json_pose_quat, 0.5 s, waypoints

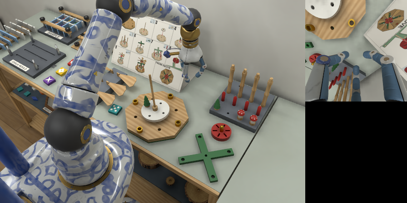R 617 -11 128, -1 -3 -100, 98 17 -1, 42, tips 0 -29 146, 25 14 146, -25 15 147. Base. Camera -122 -447 879, 52 46 -72, 60 -80 -8
{"arm": {"position": [0.617, -0.011, 0.128], "rotation": [0.006, 0.643, 0.766, -0.014], "gripper": 0.042, "thumb": [0.000, -0.029, 0.146], "index": [0.025, 0.014, 0.146], "middle": [-0.025, 0.015, 0.147]}, "base": [0.000, 0.000, 0.000]}

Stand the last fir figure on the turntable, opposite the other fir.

{"arm": {"position": [0.610, -0.122, 0.110], "rotation": [0.000, 0.613, 0.790, -0.001], "index": [0.026, 0.015, 0.146]}}
